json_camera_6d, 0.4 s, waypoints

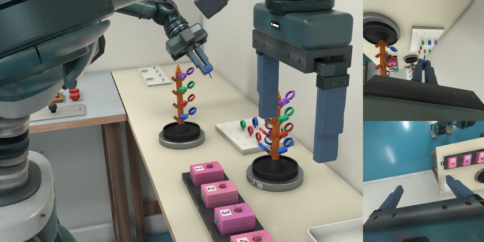R 117 5 488, 5 93 37, -27 -35 90, 110. L 68 -143 1284, 56 80 -22, 83 -53 18, 8. Base. Camera 515, -5 -93 -37
{"right": {"position": [0.117, 0.005, 0.488], "rotation": [-0.960, 0.145, -0.238, -0.275, -0.346, 0.897], "gripper": 0.110}, "left": {"position": [0.068, -0.143, 1.284], "rotation": [-0.028, 0.283, 0.959, 0.826, -0.533, 0.182], "gripper": 0.008}, "base": [0.000, 0.000, 0.000]}

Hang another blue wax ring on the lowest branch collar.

{"right": {"position": [0.117, 0.005, 0.488], "rotation": [-0.960, 0.145, -0.238, -0.275, -0.345, 0.898], "gripper": 0.110}, "left": {"position": [-0.018, -0.131, 1.263], "rotation": [0.132, 0.195, 0.972, 0.750, -0.661, 0.031], "gripper": 0.005}, "base": [0.000, 0.000, 0.000]}
